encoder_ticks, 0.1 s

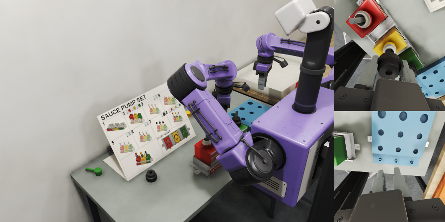R joints 139 85 58 124 -32 -128 70, 385 -350 220, 0 0 -100, 26 -97 0, 20. L joints 133 7 65 103 -26 -81 139, 383 -48 200, 0 0 -100, 63 -78 0, 45. Torso joints 717. Base. Camera -245 817 925, 63 -56 -54, -69 -72 -7
3631,3020,2709,3461,1687,596,2839,20,3560,2132,2787,3216,1754,1131,3628,45,717,0,0,2048

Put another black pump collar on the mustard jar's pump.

3632,3019,2709,3460,1688,595,2840,20,3540,2122,2771,3226,1718,1168,3626,39,716,0,0,2048
